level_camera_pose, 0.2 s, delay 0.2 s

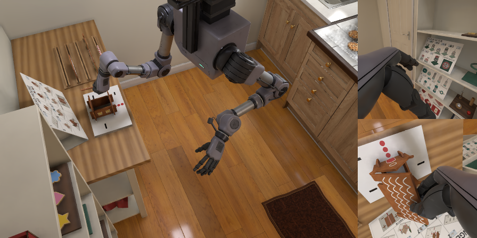R -457 1193 1076, -78 56 29, 30 73 -61, 2, tips 16 39 124, 21 56 125, 5 55 125, -12 43 56, -28 40 51. L 73 1181 624, -67 72 -16, 5 25 97, 96, tips 15 12 123, 26 -105 124, 5 -106 125, -16 -106 122, -40 -102 103. Base. Camera 1425, -1 81 58, 100 1 0
R386798519422556529530573439002t500500500i500500500m500500500r500500500l500500500 L518795406433572484505525597096t500500500i500500500m500500500r500500500l500500500 B500500500

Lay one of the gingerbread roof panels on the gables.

R386813519422555530532575442001t501517494i499491497m500492497
